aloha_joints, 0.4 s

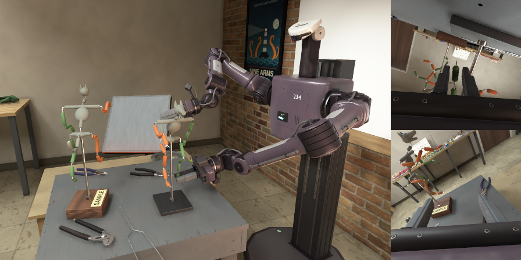R joints 137 45 -133 124 -56 -52 -167, 604 -231 1018, 95 -19 -26, -28 -88 -39, 80. L joints 85 21 -121 98 23 -66 -73, 633 -29 841, 97 -17 -20, 12 97 -23, 21. Torso joints 582. Base. Camera 1003 791 1281, -45 -85 -28, -88 47 0
[1.483, 0.361, -2.106, 1.704, 0.410, -1.155, -1.265, 0.19, 2.397, 0.786, -2.315, 2.172, -0.980, -0.905, -2.914, 0.73, 0.582, 0.000, 0.000, 0.000]

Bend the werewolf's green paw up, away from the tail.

[1.483, 0.362, -2.106, 1.704, 0.410, -1.155, -1.265, 0.00, 2.397, 0.786, -2.315, 2.172, -0.981, -0.905, -2.914, 0.73, 0.582, 0.000, 0.000, 0.000]
